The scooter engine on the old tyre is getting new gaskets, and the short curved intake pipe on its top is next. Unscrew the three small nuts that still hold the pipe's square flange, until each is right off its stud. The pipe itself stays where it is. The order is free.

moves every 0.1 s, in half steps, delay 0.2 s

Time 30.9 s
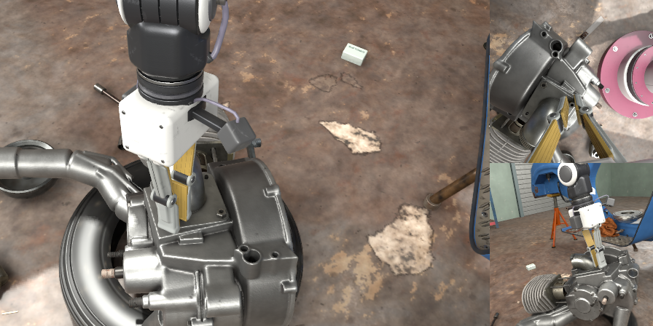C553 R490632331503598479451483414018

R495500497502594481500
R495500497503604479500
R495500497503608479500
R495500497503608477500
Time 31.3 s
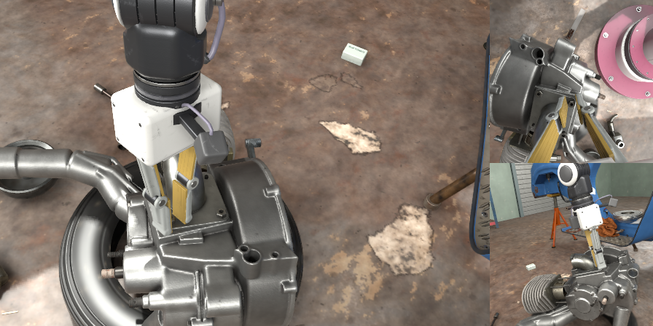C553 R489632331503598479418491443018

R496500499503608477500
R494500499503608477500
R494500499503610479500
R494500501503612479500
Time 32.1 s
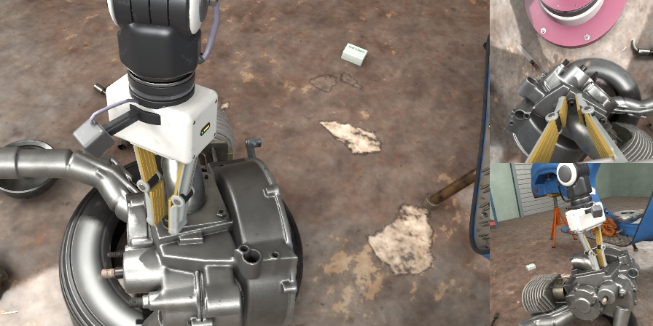C553 R487632331503598479420515558018

R497502505503612477500
R497502505505612476500
R499502504505614476500
R499500504503610477489
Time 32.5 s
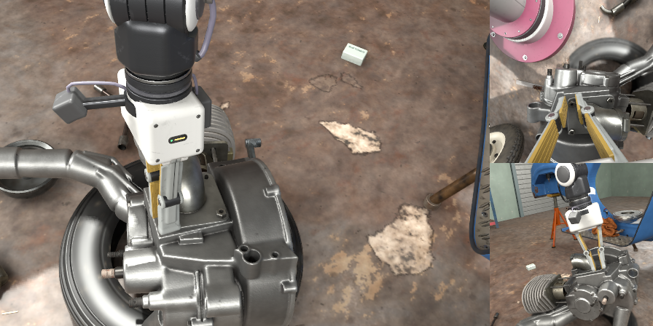C553 R487632332503598479472521594018

R501500504502580483500
R500500502500538492500
R500500500499480504500
R500500498499434513500
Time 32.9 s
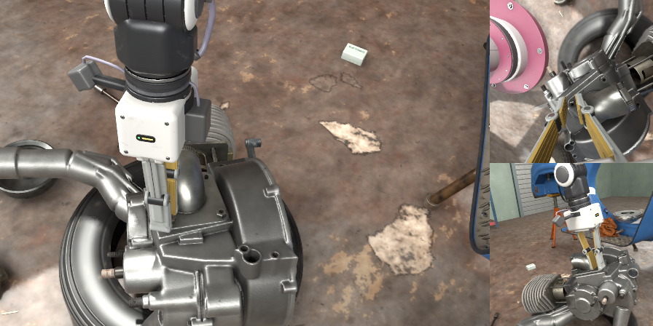C553 R487632332503598479522520596018

R501498494496404519500
R501498494497392523500
R501498494495388524500
R503498495497388523500
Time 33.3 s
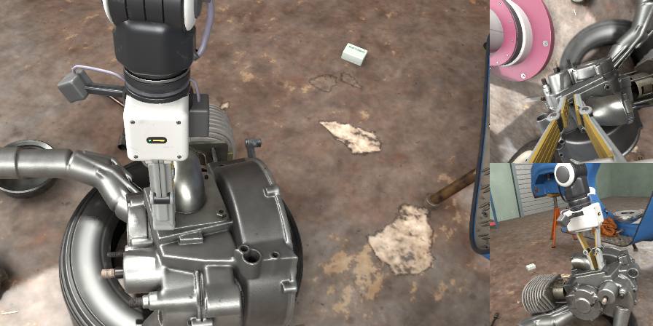C553 R487632332503598479479521595012

R503498495497386523500
R505500495497388523500
R505500497495390524500
R505500497495390524500
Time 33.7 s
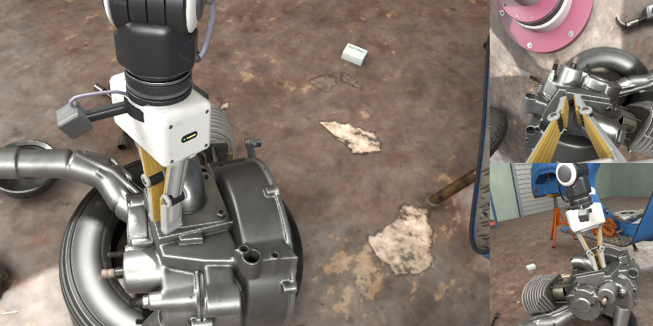C553 R487632331503598480424515563012

R506500499495390524500
R506500499497392523500
R504500501497392521500
R504500501497392521500
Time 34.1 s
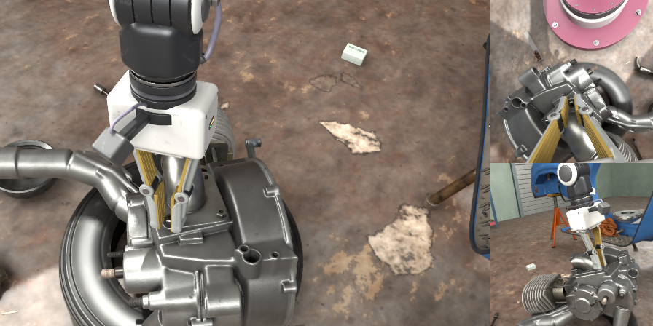C553 R488632330503598479400504507012

R505500503497392523500
R505500503497392523500
R505500503497392523500
R503500503497392523510
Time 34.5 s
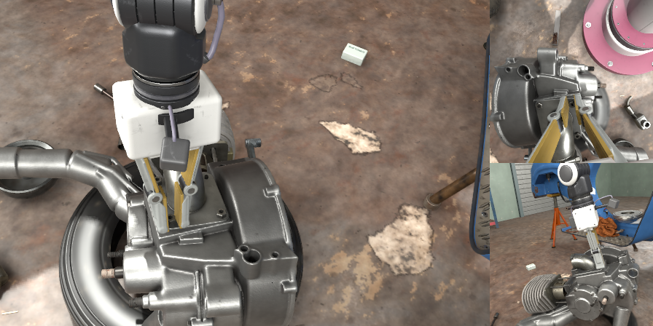C553 R489632331503598479414492450012

R501502504498418517506
R500502500498454511500
R498500499500508498500
R495500497502554489500
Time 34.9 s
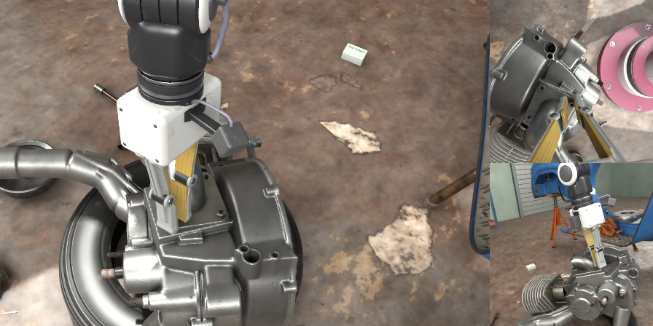C553 R490632331503598479449484415013

R495500497504588481500
R495500497503604479500
R495500497503608477500
R496498499503608477500
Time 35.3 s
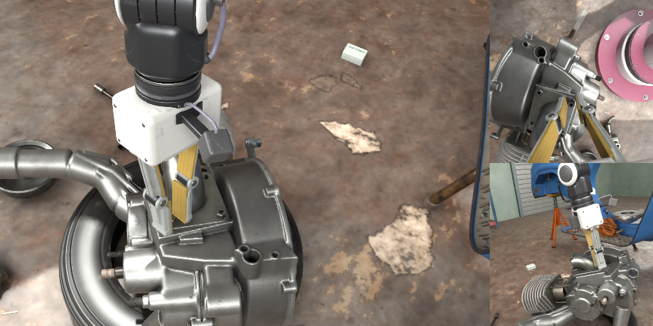C553 R489632331503598480421490440019

R496500499503608477500
R496500499503608477500
R494500499503610479500
R494500501505610476500
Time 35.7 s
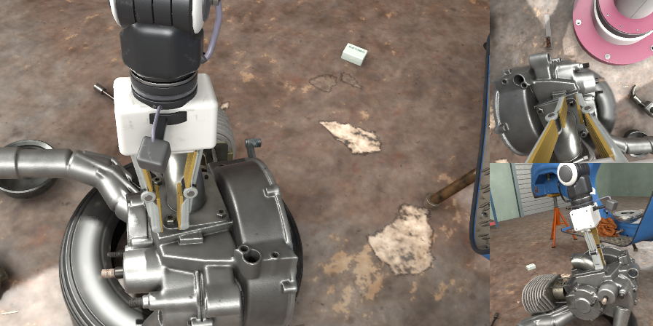C553 R488632331503598479401501488019

R494500501505612476500
R495500503505612476500
R495500505503612477500
R497500505503612477500
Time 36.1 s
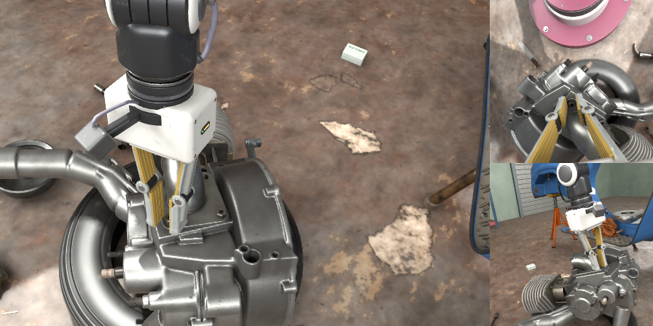C553 R487632331503598480417514555019

R497502505503612477500
R497502503503614477500
R497502505505614476500
R499500504505614476500
